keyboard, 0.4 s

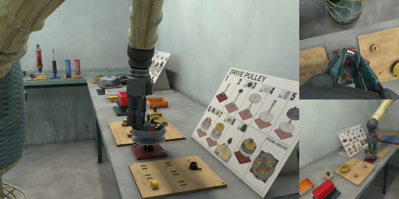R -45 276 851, -8 100 1, 23 0 97, 21. Camera 1186, 0 23 97, 100 0 0

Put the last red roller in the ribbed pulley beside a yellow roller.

> z7
